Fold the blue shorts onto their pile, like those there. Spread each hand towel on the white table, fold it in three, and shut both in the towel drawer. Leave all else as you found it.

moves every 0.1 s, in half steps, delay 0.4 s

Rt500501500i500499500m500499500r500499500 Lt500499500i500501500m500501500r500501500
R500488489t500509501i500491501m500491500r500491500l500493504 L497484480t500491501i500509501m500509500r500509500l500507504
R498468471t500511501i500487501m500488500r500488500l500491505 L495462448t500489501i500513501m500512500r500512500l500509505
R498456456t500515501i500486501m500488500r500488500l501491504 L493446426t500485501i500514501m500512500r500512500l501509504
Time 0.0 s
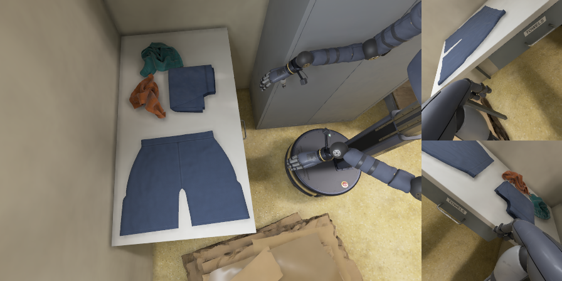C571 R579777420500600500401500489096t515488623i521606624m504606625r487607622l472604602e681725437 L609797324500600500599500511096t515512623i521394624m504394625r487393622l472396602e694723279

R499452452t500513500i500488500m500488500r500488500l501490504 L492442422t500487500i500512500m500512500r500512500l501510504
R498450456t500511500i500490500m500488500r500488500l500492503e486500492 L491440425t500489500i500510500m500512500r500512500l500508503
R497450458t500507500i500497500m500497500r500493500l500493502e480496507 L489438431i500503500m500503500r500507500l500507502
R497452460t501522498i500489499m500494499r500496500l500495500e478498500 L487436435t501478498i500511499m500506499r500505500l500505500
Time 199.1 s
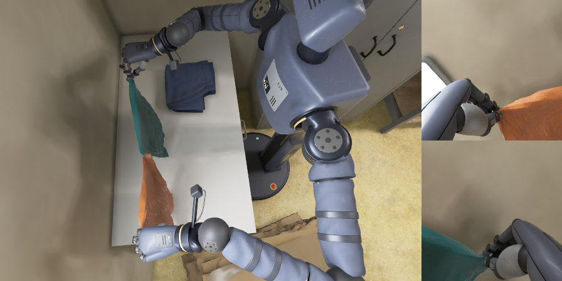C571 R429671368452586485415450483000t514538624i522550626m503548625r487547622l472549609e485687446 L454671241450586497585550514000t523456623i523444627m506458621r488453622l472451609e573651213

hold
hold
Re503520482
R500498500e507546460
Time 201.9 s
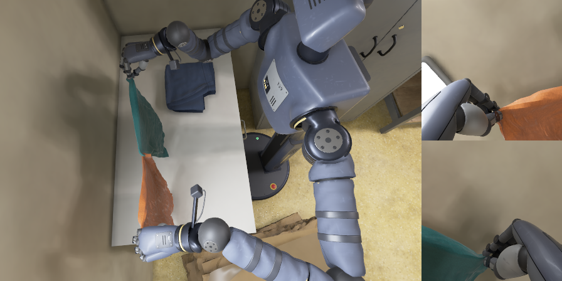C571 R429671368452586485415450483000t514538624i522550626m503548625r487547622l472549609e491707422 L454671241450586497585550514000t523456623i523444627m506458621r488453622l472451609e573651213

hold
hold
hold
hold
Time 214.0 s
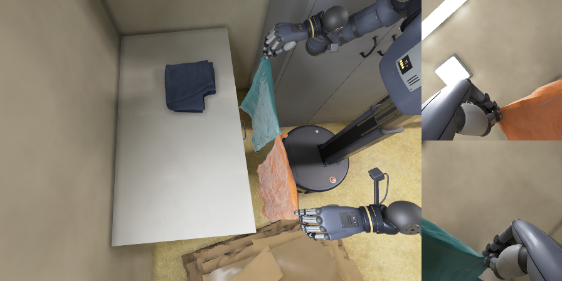C571 R548671386447584488416446490000t514538624i522550626m503548625r487547622l472549609e613711433 L561671253450586500586550508000t523456623i523444627m506458621r488453622l472451609e682649229

hold
hold
hold
hold
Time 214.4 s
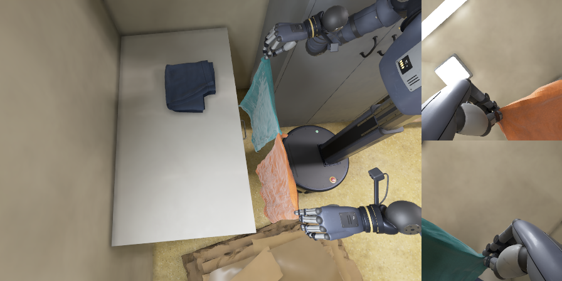C571 R548671387447584488416446490000t514538624i522550626m503548625r487547622l472549609e613711433 L561671253450586500586550508000t523456623i523444627m506458621r488453622l472451609e682649229

hold
hold
hold
hold
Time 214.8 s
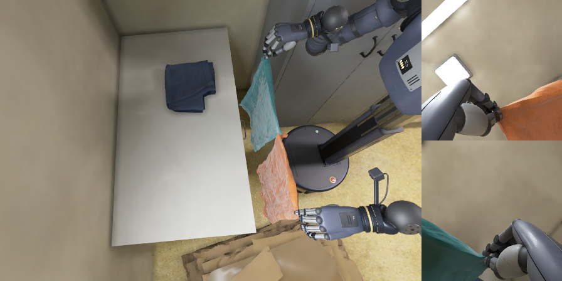C571 R548671387447584488416446490000t514538624i522550626m503548625r487547622l472549609e613711433 L561671253450586500586550508000t523456623i523444627m506458621r488453622l472451609e682649229

hold
R500504500 L501504498
R500514500e499516502 L501514498e500516500
R501528503e497530501 L501528498e500532500
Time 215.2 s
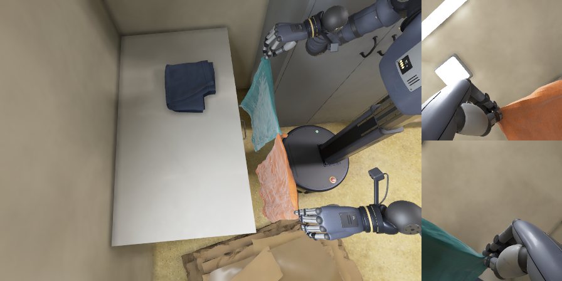C571 R548671387447584488416446490000t514538624i522550626m503548625r487547622l472549609e613711433 L561671253450586500586550508000t523456623i523444627m506458621r488453622l472451609e682649229

R499540502e499540502 L500540500e500542500
R499548502e507546503 L500548500e500540500
R500550500e509548504 L500550500e500540500
R502544501e506544502 L502544501500500500500e500540500
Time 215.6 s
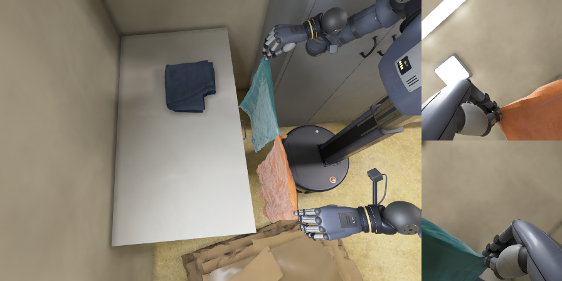C571 R548673386447584488416446490000t514538624i522550626m503548625r487547622l472549609e613713433 L561673253450586500586550508000t523456623i523444627m506458621r488453622l472451609e683650229

R501538503e499540502 L502536501e500540500
R501538503e497540501 L502536501e500540500
R499538502e498540499 L500538500e500542500
R500540500e500540500 L501540498e500540500
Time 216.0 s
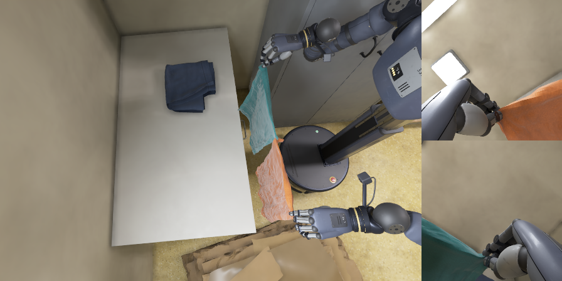C571 R548683386447584488416446490000t514538624i522550626m503548625r487547622l472549609e614722433 L561683253450586500586550508000t523456623i523444627m506458621r488453622l472451609e683659229

R500540500e502540501 L501542498e500540500
R502538501e500538500 L501536498e500538500
R501536503e498538499 L502534501e500538500
R501536503e498540499 L500536500e500538500
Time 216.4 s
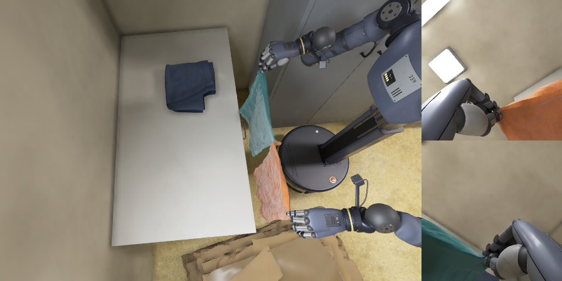C571 R548692387447584488416446490000t514538624i522550626m503548625r487547622l472549609e614731433 L561692253450587501586550508000t523456623i523444627m506458621r488453622l472451609e683668229

R500540500e499540502 L500540500e500540500
R500538500e499540502 L500538500e500540500
R501536503e498538499 L500536500e500540500
R501528503e491534496 L502528501e500538500
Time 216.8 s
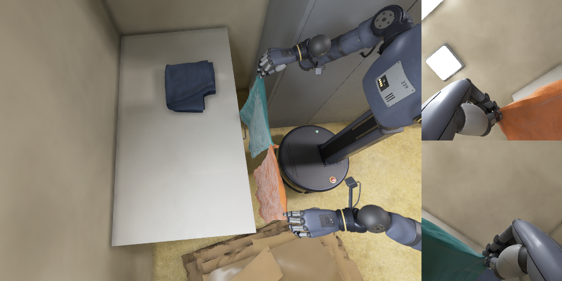C571 R548701387447584488416446490000t514538624i522550626m503548625r487547622l472549609e615740433 L561700253450587501586550508000t523456623i523444627m506458621r488453622l472451609e683676229

R500516500e489524496 L503516499e500528500
R500506500 L501504498
hold
hold
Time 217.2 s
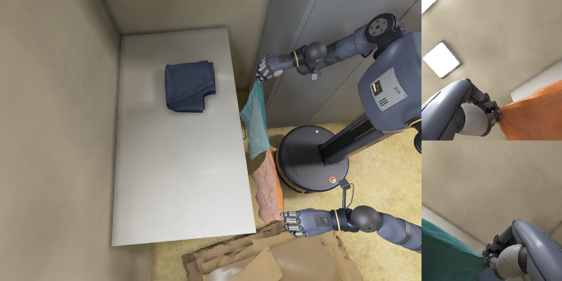C571 R548709387447584488416446490000t514538624i522550626m503548625r487547622l472549609e614748433 L561709253450587501586550508000t523456623i523444627m506458621r488453622l472451609e682685229

hold
hold
hold
hold
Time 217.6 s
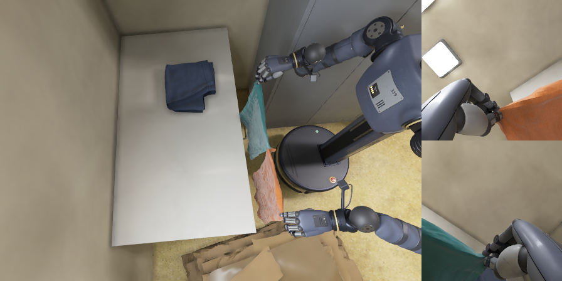C571 R548710386447584488416446490000t514538624i522550626m503548625r487547622l472549609e613751433 L561710253450587501586550508000t523456623i523444627m506458621r488453622l472451609e682689229

R480502501501500503500 L479502498
R460504499 L458504496499500502500
R449506497501500503500 L448508495
R448510495499500504500 L449510493499500502500
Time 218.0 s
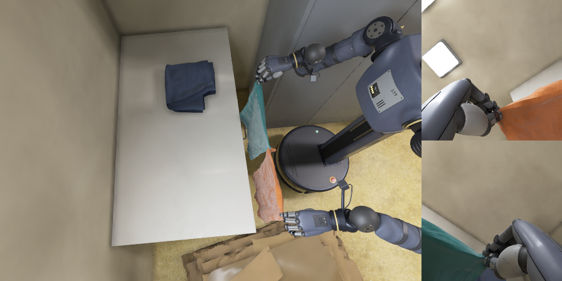C571 R548710386447584488416446490000t514538624i522550626m503548625r487547622l472549609e613751433 L561710253450587500586550508000t523456623i523444627m506458621r488453622l472451609e682689229

R452510496 L453510494500500504500
R456510498500500504500 L455510493
R456510498 L457510494
R456512498 L457514494499498502500
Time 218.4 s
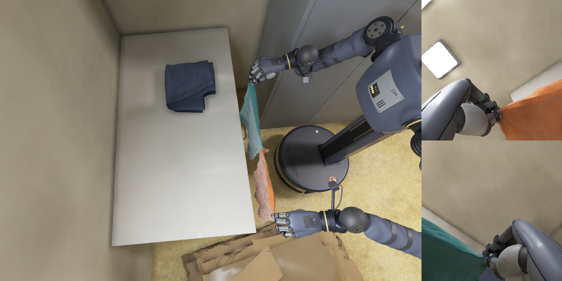C571 R540711386446583489417445490000t514539624i522550626m503548625r487547622l472549609e612750433 L553711252449586500586550508000t523456623i523444627m506458621r488453622l472451609e676691229

R457514496499502504500 L457516494499498504500
R458516496 L459516495499500504500
R460518497 L461516495499500504500
R460518497501500503500 L461518495500500504500
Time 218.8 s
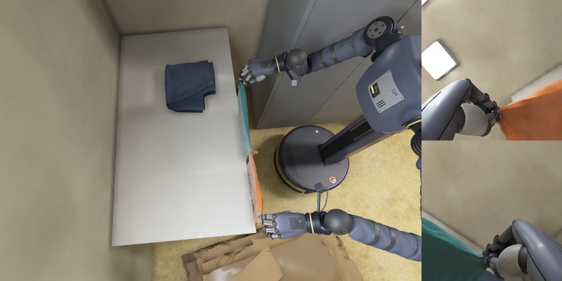C571 R530714385444582489418443490000t514539624i522550626m503548625r487547622l472549609e611749433 L543714251448585501585552508000t523456623i523444627m506458621r488453622l472451609e667694231

R460520497 L461522495
R460522497 L462522493499500504500e470508512
R460524497499500502500 L462526493e471508512
R461526495 L464526494500498504500
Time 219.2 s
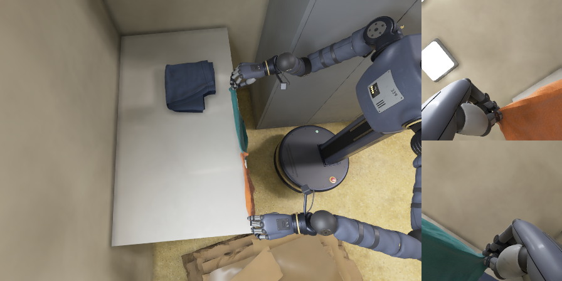C571 R521717384443581489419442491000t514539624i522550626m503548625r487547622l472549609e610749431 L534718250446584500584554508000t523456623i523444627m506458621r488453622l472451609e659697233

R463530496499500504500 L465528495
R463530496 L464530494499500504500
R464534499 L463532496499500504500
R464534499501502503500e496496499 L465534497
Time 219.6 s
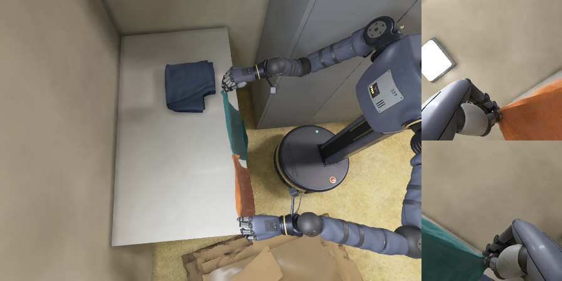C571 R512722383442581489419441491000t514539624i522550626m503548625r487547622l472549609e609748430 L525723249444583500583556508000t523456623i523444627m506458621r488453622l472451609e652699236

R465538497e493492508 L467536496
R465538497e488488515 L468536494499500504500
R466538499499500502500e491492507 L468538494
R467540498e496496494 L469540496500498504500
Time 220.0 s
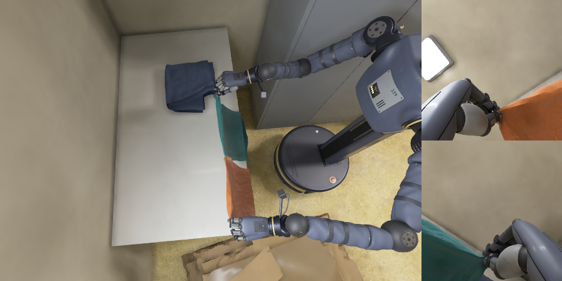C571 R504729382441580489420440491000t514539624i522550626m503548625r487547622l472549609e609748429 L517730249442582500581558508000t523456623i523444627m506458621r488453622l472451609e645702240

R469544496499500502500e497498490 L469542496500498504500
R469546496e493494495 L470546495
R469546496501502503500e491490501 L470546495499500504500
R472544500e493492497 L474542496
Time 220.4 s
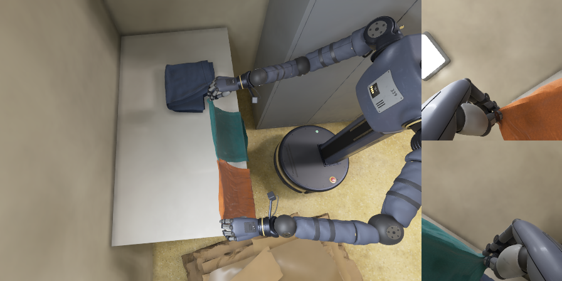C571 R497737382440579489421439492000t514539624i522550626m503548625r487547622l472549609e607746431 L510738248441581500581559507000t523456623i523444627m506458621r488453622l472451609e638706244

R483528500499500502500 L484526498
hold
R502498501
hold
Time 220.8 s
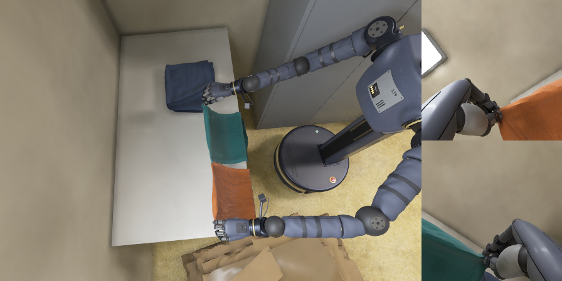C571 R490747381439579490422438492000t514539624i522550626m503548625r487547622l472549609e605745429 L503748247439579500579561508000t523456623i523444627m506458621r488453622l472451609e630708251

hold
hold
hold
hold
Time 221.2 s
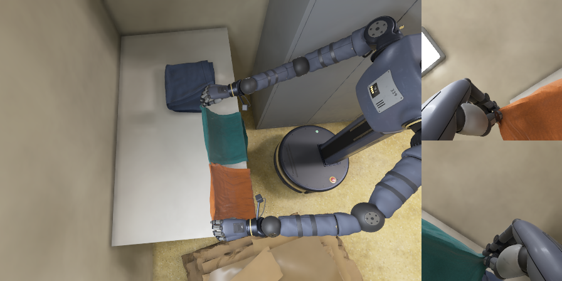C571 R489749381439578489422438492000t514539624i522550626m503548625r487547622l472549609e605744429 L502750247439579499579561508000t523456623i523444627m506458621r488453622l472451609e627708254

hold
hold
hold
hold
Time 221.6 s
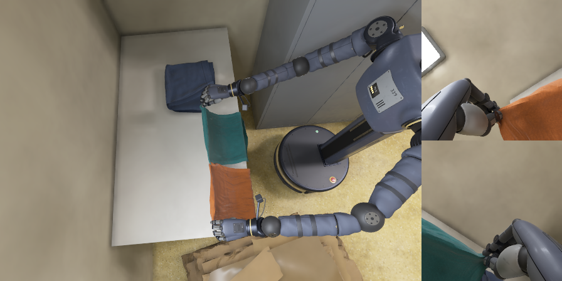C571 R489750381439578489422438492000t514539624i522550626m503548625r487547622l472549609e605744429 L502750247439579499579561508000t523456623i523444627m506458621r488453622l472451609e627708254

hold
hold
hold
hold
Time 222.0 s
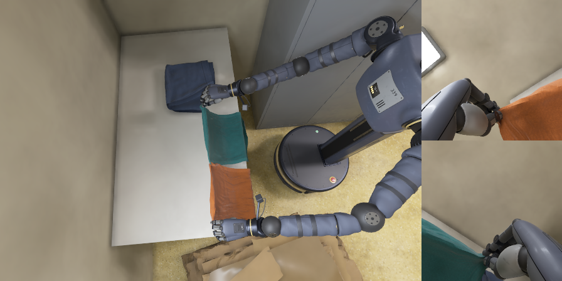C571 R489750381439578489422438492000t514539624i522550626m503548625r487547622l472549609e605744429 L502750247439579499579561508000t523456623i523444627m506458621r488453622l472451609e627708254

hold
hold
hold
B507500500
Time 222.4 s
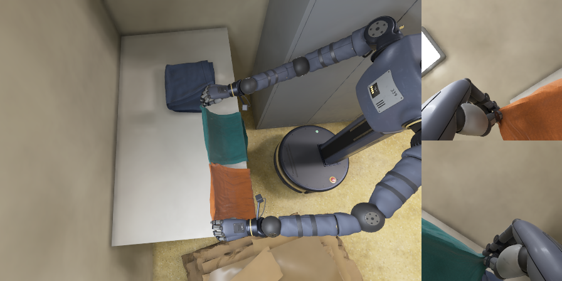C571 R489749381439578489422438492000t514539624i522550626m503548625r487547622l472549609e605744429 L502750247439579499579561508000t523456623i523444627m506458621r488453622l472451609e627708254

B521500500
B536500500
L488510497500500500500 B546500499
B551500499
